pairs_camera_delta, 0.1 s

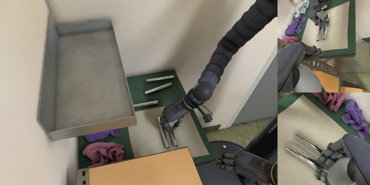R 143 152 913, 0 64 76, -97 17 -15, 13, tips 16 34 124, 21 62 125, 4 62 126, -13 61 121, -28 58 109. L 323 254 667, 0 65 76, 69 55 -47, 96, tips 15 12 123, 21 -106 124, 4 -106 125, -13 -107 122, -28 -104 102. Camera 818, -1 -64 -76

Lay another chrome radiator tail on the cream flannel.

R: position x=+0 y=+0 z=+0 grip=+2 thumb thumb_x=+0 thumb_y=-2 thumb_z=+0 index index_x=+0 index_y=+2 index_z=+0 middle middle_x=+0 middle_y=+2 middle_z=+0 ring ring_x=+0 ring_y=+2 ring_z=+0 little little_x=+0 little_y=+2 little_z=+0 | L: position x=+0 y=+0 z=+0
